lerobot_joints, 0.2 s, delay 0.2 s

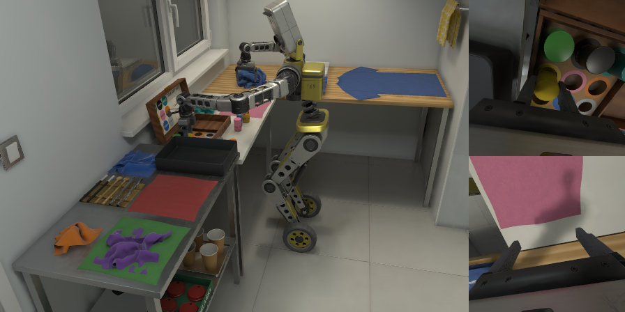R joints 96 72 -88 114 95 -96 -48, 386 -320 142, 0 0 -100, 100 0 0, 110. L joints 83 57 -82 68 85 -90 11, 512 430 75, 0 0 -100, 0 -100 0, 41. Torso joints 351. Base. Camera -242 2148 959, 25 -84 -48, -96 -26 -5
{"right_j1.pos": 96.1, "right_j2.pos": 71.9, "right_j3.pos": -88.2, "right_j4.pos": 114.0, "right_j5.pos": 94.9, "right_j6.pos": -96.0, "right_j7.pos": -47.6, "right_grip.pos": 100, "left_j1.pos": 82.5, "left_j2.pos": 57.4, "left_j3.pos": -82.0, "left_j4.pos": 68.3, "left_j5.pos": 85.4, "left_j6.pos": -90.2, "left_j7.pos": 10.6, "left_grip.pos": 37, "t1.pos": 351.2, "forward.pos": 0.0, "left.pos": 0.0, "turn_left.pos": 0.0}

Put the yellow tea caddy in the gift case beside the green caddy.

{"right_j1.pos": 96.1, "right_j2.pos": 71.9, "right_j3.pos": -88.2, "right_j4.pos": 114.0, "right_j5.pos": 95.0, "right_j6.pos": -95.9, "right_j7.pos": -47.6, "right_grip.pos": 100, "left_j1.pos": 81.5, "left_j2.pos": 57.4, "left_j3.pos": -82.1, "left_j4.pos": 68.2, "left_j5.pos": 85.2, "left_j6.pos": -89.1, "left_j7.pos": 10.6, "left_grip.pos": 29, "t1.pos": 351.2, "forward.pos": -0.2, "left.pos": 0.0, "turn_left.pos": 0.0}
